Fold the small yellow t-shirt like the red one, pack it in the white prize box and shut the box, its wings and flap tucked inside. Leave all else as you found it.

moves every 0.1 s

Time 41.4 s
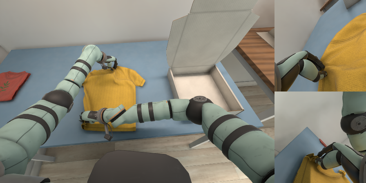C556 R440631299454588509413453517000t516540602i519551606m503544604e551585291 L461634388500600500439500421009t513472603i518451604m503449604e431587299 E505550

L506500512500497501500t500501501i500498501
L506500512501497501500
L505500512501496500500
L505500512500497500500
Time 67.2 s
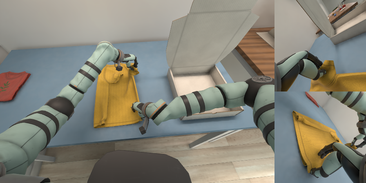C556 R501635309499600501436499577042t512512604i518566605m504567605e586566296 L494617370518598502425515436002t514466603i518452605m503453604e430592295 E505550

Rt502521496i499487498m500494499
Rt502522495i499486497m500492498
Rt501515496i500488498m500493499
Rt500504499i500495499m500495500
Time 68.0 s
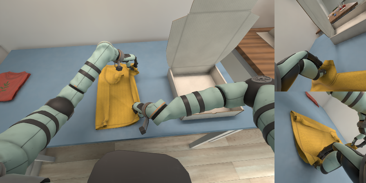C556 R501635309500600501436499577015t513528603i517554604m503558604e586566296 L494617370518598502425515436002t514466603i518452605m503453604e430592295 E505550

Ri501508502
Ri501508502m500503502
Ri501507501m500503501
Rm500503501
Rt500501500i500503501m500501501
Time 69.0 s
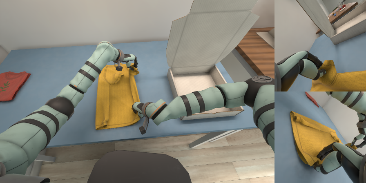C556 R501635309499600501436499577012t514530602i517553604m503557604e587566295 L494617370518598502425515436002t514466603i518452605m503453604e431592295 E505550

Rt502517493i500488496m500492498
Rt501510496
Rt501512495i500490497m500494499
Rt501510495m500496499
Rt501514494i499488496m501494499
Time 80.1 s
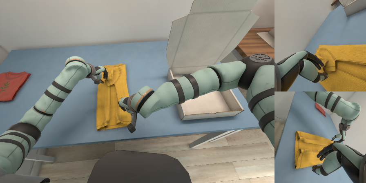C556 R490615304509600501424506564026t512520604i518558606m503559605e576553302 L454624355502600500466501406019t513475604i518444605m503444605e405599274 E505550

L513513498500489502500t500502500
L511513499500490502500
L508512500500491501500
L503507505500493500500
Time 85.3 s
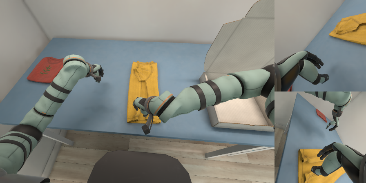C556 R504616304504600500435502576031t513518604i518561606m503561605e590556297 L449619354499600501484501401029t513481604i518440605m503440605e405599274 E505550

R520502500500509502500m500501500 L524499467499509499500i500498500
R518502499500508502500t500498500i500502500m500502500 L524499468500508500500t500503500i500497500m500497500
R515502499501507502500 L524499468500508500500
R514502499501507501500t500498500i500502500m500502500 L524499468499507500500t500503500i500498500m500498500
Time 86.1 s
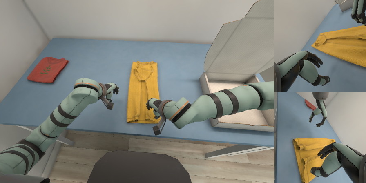C556 R517619305500600500453500588039t512514604i518565606m503565605e601559290 L472620324500600501463501407039t512486604i518435605m503435605e408607263 E505550

R509504499500505500500 L525503468499505499500
R508504500500506500500t500498500i500502500m500502500 L525504470499505499500t500502500i500498500m500498500
R507505500500506500500 L526505473499505500500
R507507499500505499500 L526506477500504500500
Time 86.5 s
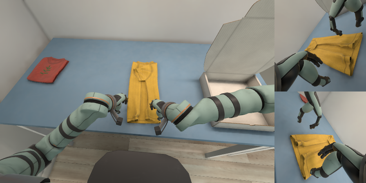C556 R521622305500600500461500592042t512512604i518567606m503567605e603561289 L483622312500600500456500410043t512488604i518433605m503433605e414611259 E505550

R506512499500503499500 L525510481500503500500
R504515499500502500500 L523514485
R502514499 L517514490
R501511498500501500500 L511511493
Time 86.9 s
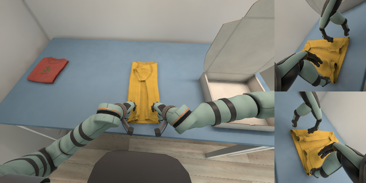C556 R522628305500600500463500593043t512512604i518567606m503567605e603565287 L491628307500600500455500411043t512488604i518433605m503433605e419614256 E505550

L506505496
R500500499
L500499499
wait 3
R499498499 L499499499
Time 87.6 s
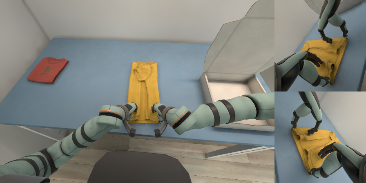C556 R523630305500600500464500593043t512512604i518567606m503567605e604566286 L493629306500600500454500411043t512488604i518433605m503433605e420614256 E505550

R498498499 L498499499
hold
hold
hold
R500500500 L500500500
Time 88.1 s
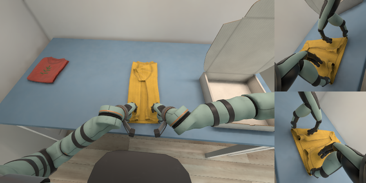C556 R522629305500600500464500593043t512512604i518567606m503567605e603567286 L492629306500600500454500411043t512488604i518433605m503433605e420614256 E505550

R499501500 L500501500
R499503499 L500503499
R499504499 L501504499
R499505500 L501505499
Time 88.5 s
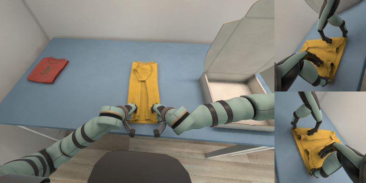C556 R522631305500600500464500593043t512512604i518567606m503567605e603568286 L492631306500600500454500411043t512488604i518433605m503433605e419614255 E505550

R500506500 L501505499
R500505499 L500505499
R499504499 L500505499
R499504500 L500503499
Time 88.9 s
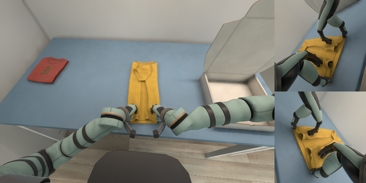C556 R522634305500600500464500593043t512512604i518567606m503567605e602570285 L493634306500600500455500411043t512488604i518433605m503433605e418614255 E505550

R500502500501500500500 L501502499
R500501499t501499500m501501500 Lt501501500m501499500
hold
Li499499500
hold
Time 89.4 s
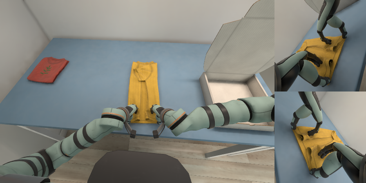C556 R522634306500600501464499593043t513511604i518567606m504567605e602570285 L493634306500600500455500411043t512489604i518433605m504433605e419614255 E505550

Lt501500500
Rt500507500i500495499m500498500 Lt501492500i500505500m500502500
Rt501515498i500491498m500496499e498498503 Lt501484498i500510499m500505499
Rt501520497i500487498m500494499 Lt502478496i500514498m500508499
Rt501514498i500491499m500494500 Lt501484497
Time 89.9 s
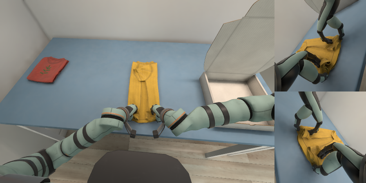C556 R522634305500600501464499593022t513526603i518558604m504562604e602569286 L493634306500600500454500411021t513473602i517442604m504438604e419614255 E505550

Rt500504499 Lt501494499i500506499m500505500
Ri500499500 Lt500501501i500501500m500502500
Rt499493502i500503501m500501501 Lt499507502i500497501m500499501
R499500499t499489502i500506501m500503501 L500500499t499513503i500493502m500496501
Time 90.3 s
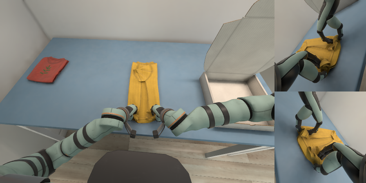C556 R522634305500600501464499593019t513526603i518557604m504560604e602569286 L493634306500600500454500411017t514472602i517444604m504441604e419614255 E505550

Rt499489502i500507501m500504501 Lt499513502i500492501
Rt500492501i500507501 Lt499512501i501492501m500496501
Rt500495501i500506501m500504501 Lt500510501i501493501m500497501
Rt500498500i500505501 Lt500508501i501494501m500497501
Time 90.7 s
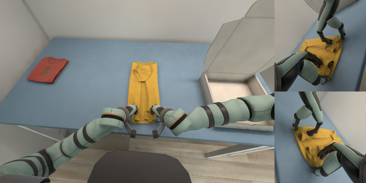C556 R521634306500600501464499593035t512515605i518562605m504563605e602569286 L493634306500600500454500411036t513485604i518437605m504437605e419614255 E505550

Ri500505501
Rt500502500i500502501m499500501 Lt500496500i500501500m499500500
Rt500503500i500501500m500501501 Lt501486498i499507499m500504499
Rt501510499i500494499m500498500 Lt502477495i499513497m500507498
Rt501516497i500489498m500495499 Lt502474492i499516496m500508498
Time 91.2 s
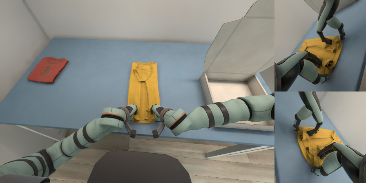C556 R521634306500600501464499593032t513518605i518563605m504563605e602569286 L493634306500600500454500411024t513477604i517441605m504439604e419614255 E505550

Rt502522493i500484496m500492498 L501500499t502479492i500514496m500508498
Rt502520493i500485496m500492498 Lt500491498i500507499m500505500
R500500498t501509497i500492498m500495499 Lt500501502i500502501m500502501
Rt500501501i500497500m500498501 Lt499503502i500501500
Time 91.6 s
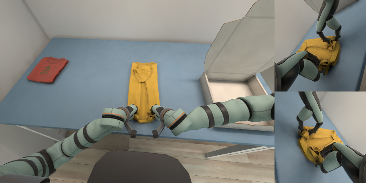C556 R521634305500600501464499593006t514535600i518551603m504556603e602569286 L493634306500600500454500411004t514464600i517448603m503445603e419614255 E505550

Rt500498502i499499501 Lt499505502i500499500m500499501
R499499499t499496502i499500501 Lt499510502i500496501m500498501
Lt499512503i500494502m500497501
Rt499497501 Lt499512502
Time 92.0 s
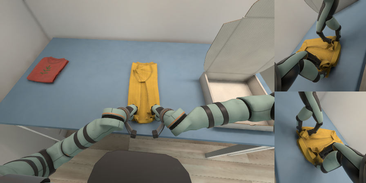C556 R521634305500600501464499593009t513531603i517551604m504555604e602569286 L493634306500600500454500411015t513472603i517446604m503444604e419614255 E505550

Rt500497501i500501500 Lt499510502i501495501m500497501
Rt500497501m500500501 Lt500503501i501499501m500500501
Rt500497501i501502501 Lm500501501
Rt500495501i501503501m500501501 Lt501494499i500502499
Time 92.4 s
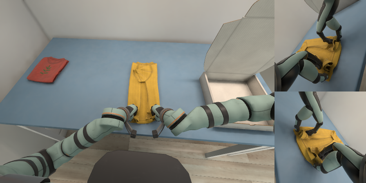C556 R521634306500600501464499593013t513528604i517552605m503555605e602569286 L493634306500600500455500411022t512479605i518445606m504444605e419614255 E505550

Rt500495501i500504501 Lt501488497i500506498m500503499
Rt500497501i500501501m500499501 Lt502483495i499509497m500504498
R499500499i500501501 Lt502478492i499513496m500506497
Rt500504499i500499500 L501500499t502481492i499513496m500506498
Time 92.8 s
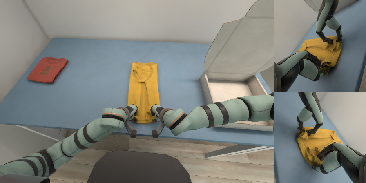C556 R521634305500600501464499593016t513525605i518552605m503554605e602569286 L493634306500600500454500411004t514465601i517451603m504447603e419614255 E505550

Rt500510498i500496499m500498499 Lt501487494i500510496
Rm500498499 Lt501490496i500509497m500503500
Rt501508498i500496499m500498499 Lt501489496i500510497m500503500
Rt501512496i500492498m500496499
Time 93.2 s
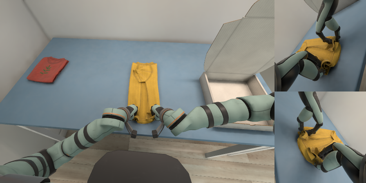C556 R521634305500600501464499593007t513532603i518550604m503552604e602570286 L494634306500600500454500411002t514464602i517451604m503450604e419614255 E505550

R499500498t502515494i499490496m500494498 Lt501486495i500512496m500504499
Rt502520491i499487495m500493498 Lt502484493i499514495m500506498
Rt502520490i499486494m500493497 Li499513495
Lt501483492i499514494
Rt503521490i500485494m501493498 L500500500t502481491i500516494m501506498
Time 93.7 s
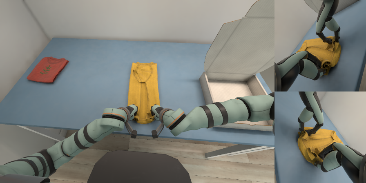C556 R521634305500600501464499593003t513533603i517549604m503550604e601570286 L494634306500600500454500411001t514464602i517451605m503451604e419614255 E505550

R499500499 L501500500
Li499516493
Rt502522489i498485493m500493497 Lt501479490i497516493m500506498
Rt502523489
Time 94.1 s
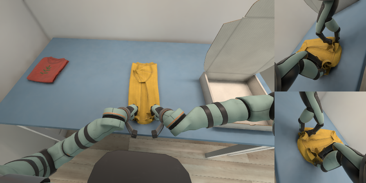C556 R521634305500600501464499593003t514533603i518548604m504549604e601570286 L494634306500600500455500411000t515465603i519452605m504452604e420615255 E505550

Ri499484493
Li502517492m500506497
Li503517493
hold
Rm500493497
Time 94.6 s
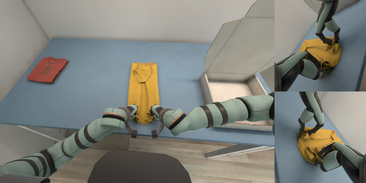C556 R521634305500600501464499593003t515533603i521548604m503548604e601570286 L494634306500600500454500411000t513465603i514452605m503453604e420615255 E505550

hold
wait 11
R500495499500500500500 L498495500
R501489499502500501500 L498489500502500499500
R502482499504500502500 L497482500503501498500
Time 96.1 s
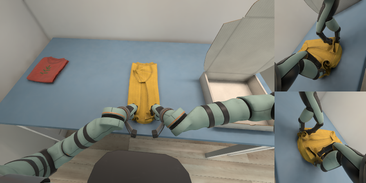C556 R521632305499600502464498593003t515533603i521548605m503548604e602569286 L494632306501600501454502411000t513464603i514451605m503454604e420614255 E505550

R503476499504500502500 L497477500504501498500t503479489e496496505
R503472500505500502500 L497472501506501497500i503518492
R502471500506500502500 L497470502506502497500
R501471501507499502500e506487501 L498470502506502497500
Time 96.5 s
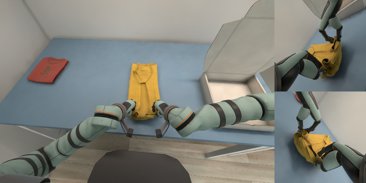C556 R522623306496600508464491593003t515533603i521548605m503548604e605565285 L493623307504600508453509412000t513464603i514451605m503454603e418613257 E505550

R501470502507499502500e506485501 L499470503507501496500
R501470502507499503500i496484493e506486499 L499471503507501496500
R499471502507499503500e506493497 L499471503506502497500
R497478501505499502500t501523489e507528483 L499478503505502498500
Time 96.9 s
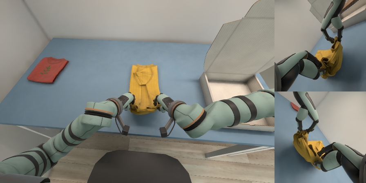C556 R522610307492598519464480591002t515533603i521548605m503548604e608560285 L492610309510598517452520415000t514464603i515451605m503454603e419613261 E505550

R494484500504497502500e500575461 L499484503504501498500
R497486501504498502500t501524489m501492497e484603441 L500486502503501498500
R501486503505500501500e459605430 L502486501503501498500e527513482
R504487503505501501500e433592427 L501486502503501498500e562525453
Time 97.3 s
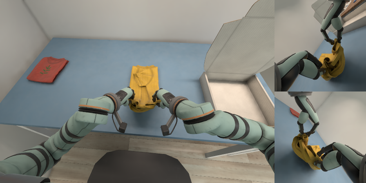C556 R520601308488596524461473588002t515533604i522547605m504549605e601597263 L493602310514596523450527417000t514464603i515451605m503454603e423614259 E505550

R505487503504502501500t501524488e409573430 L498489502503500499500e582520442
R505488503504502500500m500491496e389549437 L497494501e562508459
R504492503e376522444 Le527500484
Re421504467
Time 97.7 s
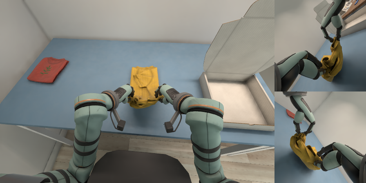C556 R522597311487595528463469587002t515533604i522547605m504549605e555619237 L492600312515596525450529418000t514464603i515451605m503454603e447620243 E505550

L498500500500499500500
hold
hold
hold
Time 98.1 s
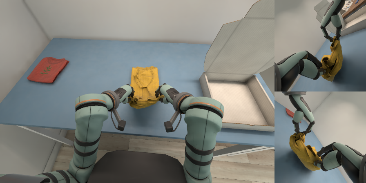C556 R523597311488595529463469587002t515533604i522547605m504548605e549619234 L492600312515596525451529418000t514464603i515451605m503454603e448620242 E505550

L500498499
hold
R500499503 L500498503
R500498508499500500500e504500512 L500496508499500500500e499499515
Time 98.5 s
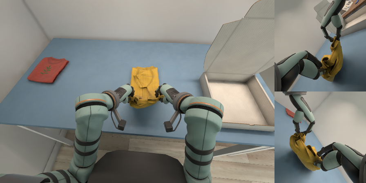C556 R523597312488595529463469587002t515533604i522547605m504548605e550619235 L492600313515596525451529418000t514464603i515451605m503454603e448619243 E505550

R501498515498501500500e509498522 L500494516499500501500e496497526
R501498522498501499500e514496529 L500493523498500501500e494495533
R501498527497500499500e519494534 L500494527498499501500e489492538
R501498529497500499500e524491537 L500495529498499502500e482489541
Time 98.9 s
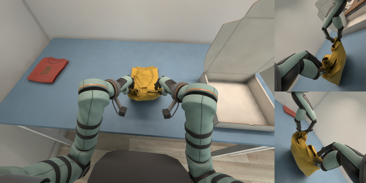C556 R523597319489596526463472589002t515533604i522547605m504548605e555617247 L492598321514597522451526417000t514464603i515451605m503454603e445617257 E505550

R501498529497501499500t501525488e528488537 L501495529498500502500e478486541
R502498529497501499500e530485536 L501496529498500501500e475483539
R502498529497500499500i494485493e529482534 L501498528498499501500e477482535
R501498529497500499500e528480532 L500499528498499501500e487483529
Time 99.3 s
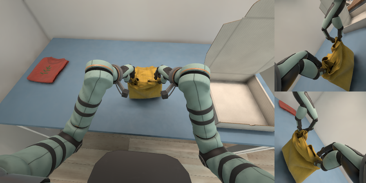C556 R524597334492598520464479591002t514533604i520548605m504548605e567611262 L493597335511598518451521415000t514464603i515451605m503454603e436610274 E505550

R501501529497501499500i496483493e519481528 L500501529497499502500
R502504529497501498500 L501504529497499502500
R502507529497500498500 L502507529497499502500
R501510528497500499500t502526487m500491496 L502510528497499502500
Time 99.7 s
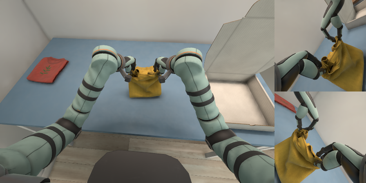C556 R524599345494599515464484592001t515533604i523545605m504548605e571603273 L493599347508599513451515414000t514464603i515451605m503454603e436604283 E505550

R501512528496501499500 L502512527497499502500
R501514527496501498500 L502514526497499502500
R501515525497500498500t502527487 L501515525497499502500
R501515523498500499500e500487513 L501516523498499502500
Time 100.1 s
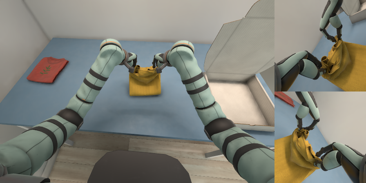C556 R525606359497600507464492593001t514532604i524544605m503548605e570598279 L494606360504600507453508412000t514464603i515451605m503454603e438599289 E505550

R501517522498500499500e502487513 L502517521498499501500
R501519521498500499500e502487513 L502518520498499501500
R501521519498500499500e500488511 L502521519499499501500
R502522518499500499500 L502523518499500501500
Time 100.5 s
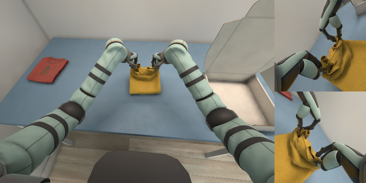C556 R525614369498600503465497593001t514532605i524544604m503548605e570592285 L494614370502600503454504411000t514464603i515451605m503454603e440595293 E505550

R502523517499500499500 L502524516499500501500
R501523515499500499500 L502523514499499501500
R500519510 L502519510499500501500
R500514506500500500500 L501514506500500501500e502493506
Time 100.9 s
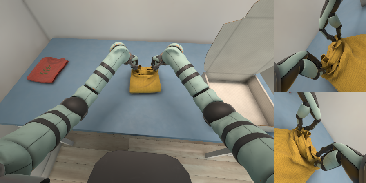C556 R526624375499600501465499594001t514532605i524544604m503548605e567589288 L495623376501600500455501411000t514464603i515451605m503454603e443592295 E505550

R500508503 L500508502
L500502500
R500499498500499499500
hold
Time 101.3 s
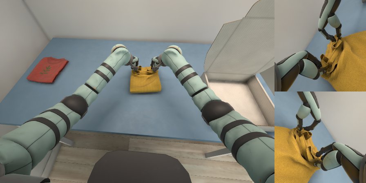C556 R526627377500600501465499594001t514532605i524544604m503548605e566588288 L495627378500600500455500411000t514464603i515451605m503454603e443591296 E505550

R500498499500500500500
hold
hold
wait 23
R501503499500501500500 L499502500500499500500
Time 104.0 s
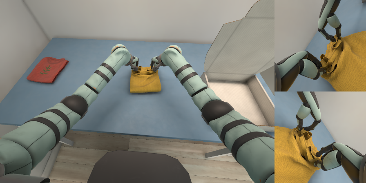C556 R526627377500600500465499594001t514532605i524544604m503548605e566588289 L495627378500600501455501411000t514464603i515451605m503454603e443591296 E505550

R502506500500502500500i493487494 L498506501t502479490
R502504500t501521491i493490496m501493497 L499504501500499500500t501485494i501514495m501503499
R501500500501501500500t500508497i494497499m501497499 L500500501501499499500t500498499i502505498m500499501
R501499500502500500500t499497500i495505501m501502500 Lt499507502i502499500m500496502
